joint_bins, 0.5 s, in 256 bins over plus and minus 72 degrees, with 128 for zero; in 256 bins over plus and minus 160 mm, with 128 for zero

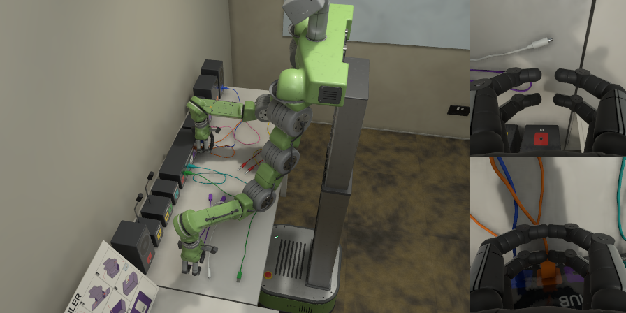R joints -9 4 34 59 137 132 53, 493 -110 885, -13 7 -99, 2 100 6, 0, tips 19 -5 131, 18 5 131, -18 7 130, -18 -9 130. L joints 51 11 11 90 122 145 -19, 348 527 925, 1 0 -100, 0 100 0, 14, tips 19 15 130, 18 -15 130, -18 -16 130, -18 15 130. Torso joints 820. Base. Camera -32 1261 2249, 20 -69 -70, -97 -24 -4

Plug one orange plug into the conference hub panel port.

128 130 127 127 128 128 128 0 128 128 128 128 128 128 128 128 128 128 128 128 128 128 128 128 128 128 128 29 128 128 128 128 128 128 128 128 128 128 128 128 128 128 128 128
